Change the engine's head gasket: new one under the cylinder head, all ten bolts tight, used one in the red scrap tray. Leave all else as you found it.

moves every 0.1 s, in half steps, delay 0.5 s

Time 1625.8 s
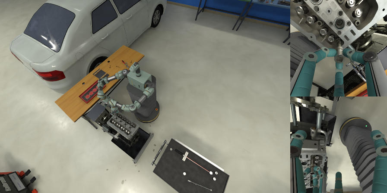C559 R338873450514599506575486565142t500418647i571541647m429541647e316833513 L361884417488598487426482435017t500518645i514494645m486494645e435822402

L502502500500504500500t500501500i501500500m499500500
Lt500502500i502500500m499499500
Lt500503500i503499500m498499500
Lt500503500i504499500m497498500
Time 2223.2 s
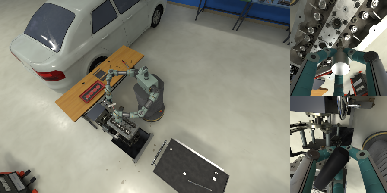C559 R327890463485597479583523550005t500489647i509505647m492505646e348828545 L381880378490598485554493416015t500520646i512495646m489494645e456838390

R489490489
hold
R502494500500500500500
hold
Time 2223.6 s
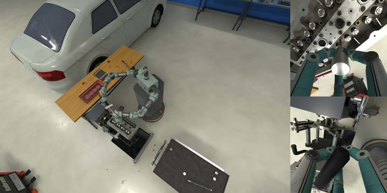C559 R317888456487597478576524560005t500489647i509505647m491505647e348831537 L380880378491599486564495423015t500520646i512495646m488494645e455837390

hold
hold
hold
L504494504
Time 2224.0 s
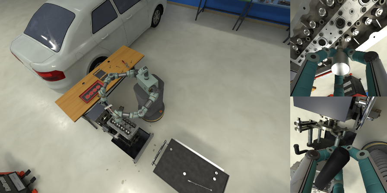C559 R315888454486596478575525562005t500490647i509505647m491505647e349831535 L381880378491599485565495425015t500520646i512495646m488494645e456837390

Rt500503499 L505494506
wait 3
R504484500504502502500m500496499 L502498500504500502500
R504478498506502501500 L502504496508500501500
R504482496506502501500 L501508494
R504494498 L504508496
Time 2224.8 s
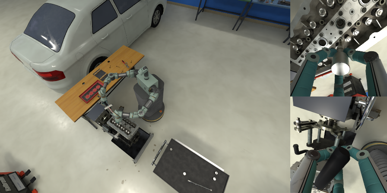C559 R316888455486597478574525562005t500490647i509505647m491506647e349831534 L381880378491599485565495425015t500520646i512495646m488494645e456837390

R504502500502500500500 L504506500
R502504502 L502504502
R502504502 L502502504
R502504502 L502504502
R504506500m500495499 L502506502
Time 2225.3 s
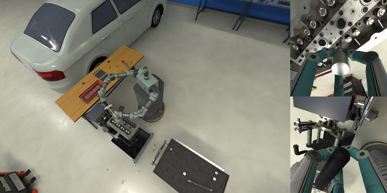C559 R315886454486597481575523562005t500490647i509505647m491506647e349830532 L380881377491599489566498425015t500520646i512495646m488494645e455838390

R504506500 L502508500
hold
hold
R502494502
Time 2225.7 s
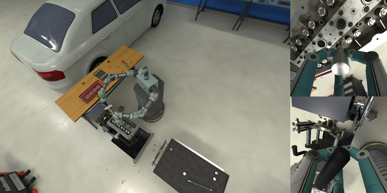C559 R315888454486597482575523563005t500490647i509505647m491506647e349831531 L380883377491599489566498424015t500520646i512495646m488494645e455839390

hold
Lt500465476i470524471m526524475
R506494503m499496499
R520498514498506500500 L504496504498506502500
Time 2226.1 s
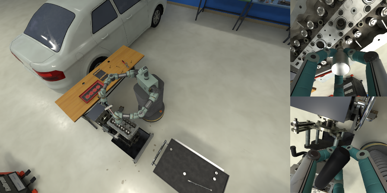C559 R315890454486597482575523563004t500490647i509505647m491505646e349832531 L380885376490599489566498424015t500520646i512495646m488494645e455840390

R537500526498512500500e495488531 L507496505494512503500
R555504541496520500500 L509498505492518503500e504516496
R567508547498522498500 L509496505492522501500e502518498
R582512554496524496500m500500501 L508496503494524501500
R595514558498526496500t500515494m501503501 L506496503494528499500
R607516561498528496500t500523492 L506496501494528499500
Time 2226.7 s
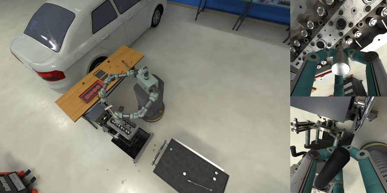C559 R316890454486597481575523562004t500490647i509505647m491505646e349832532 L380885377490599489565498424015t500520646i512495646m488494645e455840390

R613518561498528496500t500529490 L506496501494530497500
R616518554497528494500t500532488m500501500 L506496501496530498500
R620518550497528494500t500535486 L504496502496530496500
R623516545497530494500t500537484 L504496502496530496500
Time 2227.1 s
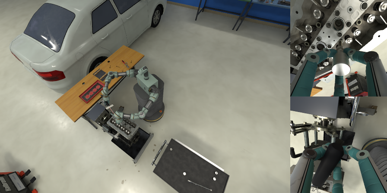C559 R325891460483597481583524550016t500472652i509505647m490502646e348828543 L381885377488598487555495416015t500520646i511494645m487495645e458842388

R627516543497530494500t500538482 L504496502496530496500i472526471m528522475
R631514539497530494500t500538481 L504496502498532498500
R632514532497528494500t500537481 L504496502498532498500
R636512528498528496500t500535481 L504496502498530496500
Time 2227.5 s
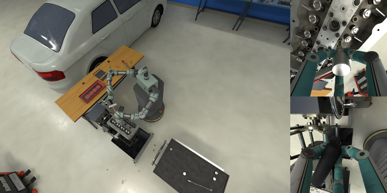C559 R340894468482597482591523535016t500473652i509505647m491505647e348825550 L381885377487598486539492408015t500520646i511494645m487495645e459844388

R635512524497528494500 L504496502496530496500
R625510519498526496500 L504496502496526498500
R610508515500520496500 L504496504498522500500
R592504511500514498500 L504496504498516500500i472527471m528521476
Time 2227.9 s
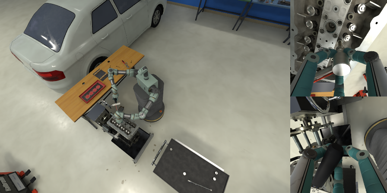C559 R356897474482597484596521518011t500480650i509505647m491505647e349822549 L381885377487598486523490403015t500521646i511494645m487495645e459844388

R577502510502510498500 L504496504500512500500
Rt500533482
R549500509502504498500
hold
